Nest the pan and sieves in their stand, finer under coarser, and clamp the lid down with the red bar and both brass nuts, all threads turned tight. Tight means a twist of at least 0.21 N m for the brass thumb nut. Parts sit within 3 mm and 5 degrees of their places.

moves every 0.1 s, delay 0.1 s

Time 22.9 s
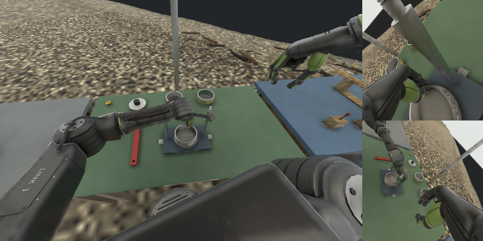C552 R575551332500600499424501565025t515527624i523566626m506567625r490540566l478540559e625552274 L508625340496599489474489404000t515462624i524447626m506446625r490457556l478458551e432569292 E478552

R460497536499514499500t501509497i499493498m500495498r500500499 L498476500t500501500i500496500m500498500
R460507535499512499500t502521493i498487496m500489496r500500497l501500498 L493464501t500506500i500493500m500493500r500502506l501502505
R461513534500512499500t500502500i500498500m500499500r500500499l501500500 L485457502r500500504l501501504
R462517533500512499500t500507498i500498499m500497499r500500498l500500499 L472462504r500501503
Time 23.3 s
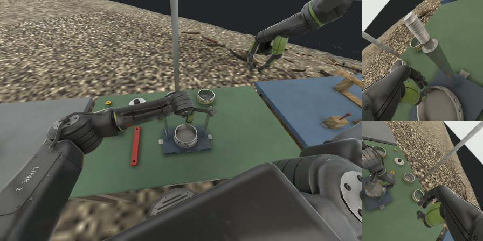C552 R559549347502600496439504579006t516538621i523558624m506560623r490540565l479540559e618546292 L507616340496599489474488404010t515466624i524440626m506441625r490458559l478460552e431565293 E478552

R462519533500511499500t499486504i502508502m500506503r500500502l500500501e480494531 L460470506r500500502l500500502e468482494
R462521533500511500500t499490503 L453479509r500500502
R463521532500511500500i501506502 L450484509r500500502l500500502
R465523531500511500500 L450488509r500500502
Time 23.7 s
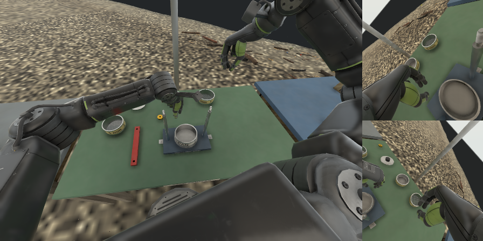C552 R543557362502600495454505588013t515534623i524562625m506562625r490540565l479540559e609543307 L492603344496599489474489404019t515470624i524437626m506436625r490459563l478460556e418558290 E478552

R465524532500511499500 L449490509r500500502l501500502
R466525532500511499500 L449492509500499500500
R465525531500511500500e468501525 L449493509r500501501
R466526530499510500500 L449494509r500501501l500500501
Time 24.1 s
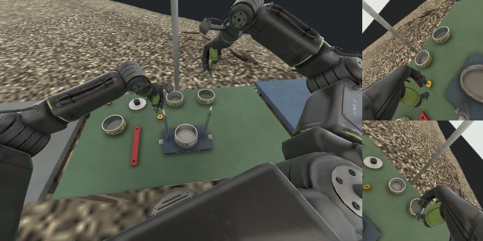C552 R528568376502600493469507595019t515530624i524564626m506563625r490540566l479540559e596544320 L471599348496599489475489404019t515470624i524437626m506436625r490459565l479460558e405557284 E478552

R466526530500510500500 L449495509
R466528530500510500500 L449497509e480499484
R467528531500510500500 L449497509e482496485
R469530530500510499500 L449499509
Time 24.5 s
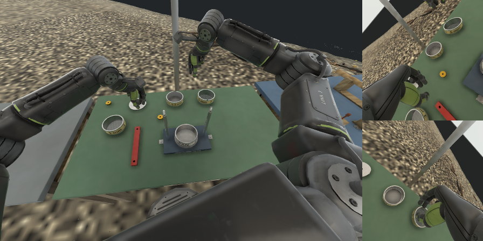C552 R513580390501600491484509598019t515530624i524564626m506563625r490540566l479540559e580545329 L449597352496599489475488404019t515470624i524437626m506436625r490460566l478460559e395557277 E478552

R469531529500510500500 L449501509
R470533527500510500500 L450507508
R472535526500509500500 L453514508501499500500
R476539522500507500500 L459524507
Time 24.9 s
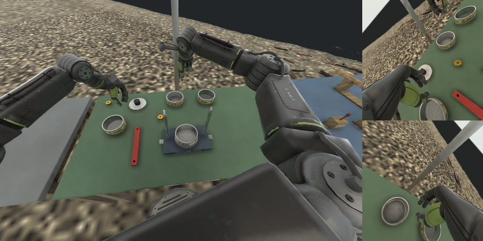C552 R500594403500599490498510599019t515530624i524564626m506563625r490540566l479540559e561550335 L427599357496599489475488404019t515470624i524437626m506436625r490460566l478460559e389557271 E478552

R482542517500506500500e459516501 L466531505
R491537510 L481531502
R498527504 L493525500
R501515500 L500513499
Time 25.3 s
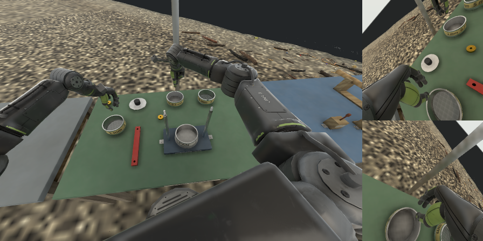C552 R492611410499599489507511599019t515530624i524564626m506563625r490540566l479540559e545557336 L414611360497599489476489404019t515470624i524437626m506436625r490460566l478460559e389563268 E478552

L502503499
R501499498500501500500
hold
hold
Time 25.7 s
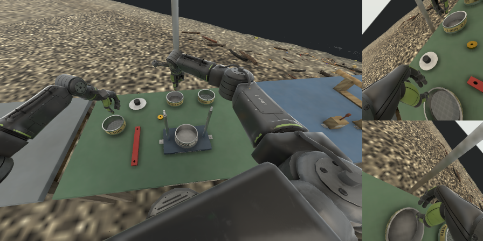C552 R491615411499599489507511599019t515530624i524564626m506563625r490540566l479540559e544559336 L413615360496599490476489404019t515470624i524437626m506436625r490460566l478460559e389565268 E478552

hold
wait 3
R502498498 L501498499
hold
hold
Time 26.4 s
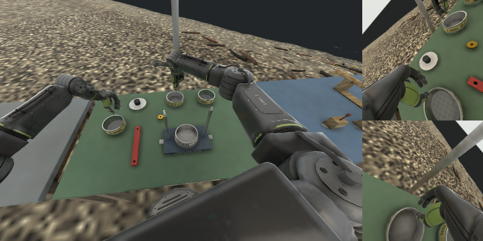C552 R492615410499599489508511599019t515530624i524564626m506563625r490540566l479540559e545559336 L413615360497599490476489404019t515470624i524437626m506436625r490460566l478460559e389565268 E478552

L501499499
hold
R500500499
R500506500
R501513500
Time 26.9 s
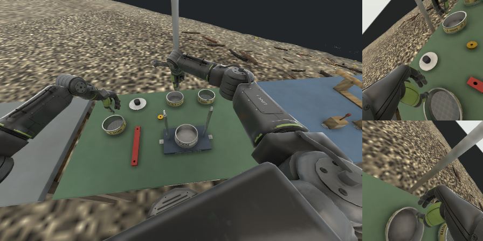C552 R492615410499599489508511599019t515530624i524564626m506563625r490540566l479540559e545559336 L413615360496599490476489404019t515470624i524437626m506436625r490460566l478460559e389565268 E478552

R501519500
R501521500
R500519499
R501515499t500506500i500494500m500495500
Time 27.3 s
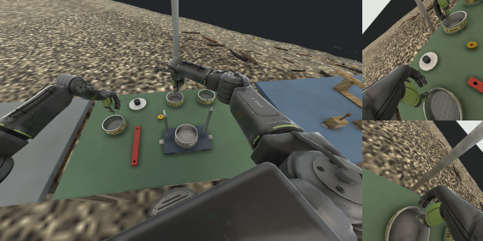C552 R492624411499599489508511599019t515530624i524564626m506563625r490540566l479540559e543563335 L413615360496599490476489404019t515470624i524437626m506436625r490460566l478460559e389565268 E478552

R501510499
R501505499t500506500i500494500m500495500
Rt500505500i500494500m500495500
Rt500505500i500494500m500495500
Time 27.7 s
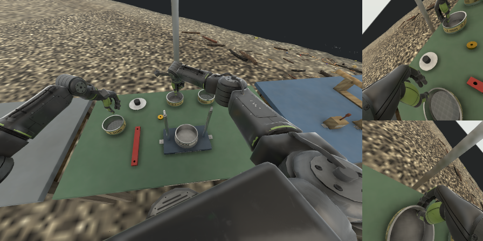C552 R492628411499599489508511599007t515536625i524558626m506558625r490540566l479540559e542566335 L413615360497599490476489404019t515470624i524437626m506436625r490460566l478460559e389565268 E478552

Rt500505500i500494500m500495500
Rt500501500i500495500m500495500
Rt502516494i497491496m500494496r500500499
R500497498t504531484i495484492m499487492r500500497l500500498
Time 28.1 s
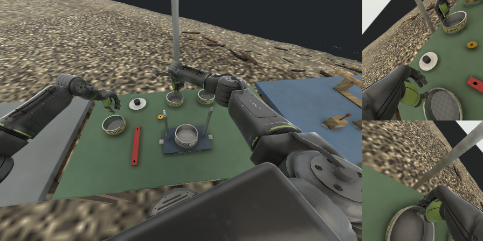C552 R492628411499599489508511599001t515538625i525553627m506553626r490540566l479540559e542566335 L413615360496599490476489404019t515470624i524437626m506436625r490460566l478460559e389565268 E478552

R500488498t507543473i494480488m498482487
R501476497500499500500t507542474i495480488m498483489r500500497l501500497
R502464489500497500500t507542475i495477488m498482489r500500497e517482504
R503457479500495500500m498481489l501501498e527478504
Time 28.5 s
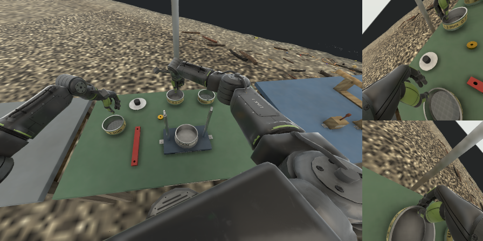C552 R492622410499599489507511599000t515541624i524552625m507553624r490540563l479540556e543564335 L414615360497599490476489404019t515470624i524437626m506436625r490460566l478460559e389565268 E478552

R505459469500492500500i494478489r500500497l500500498
R505465461500490500500
R505470456499489500500t507541475i494477488r500501497l500500498
R505473455499489500500
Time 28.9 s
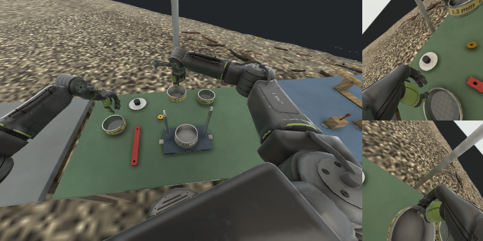C552 R493606397501600490494510599000t515541624i523553626m506553624r490540560l479540554e558556336 L413614360496599490476489404019t515470624i524437626m506436625r490460566l478460559e388565268 E478552

R505476453499488500500r500501498l500501498
R505477452499487500500e528489493
R506479451499487500500r500501498l500501498
R506482451499487500500
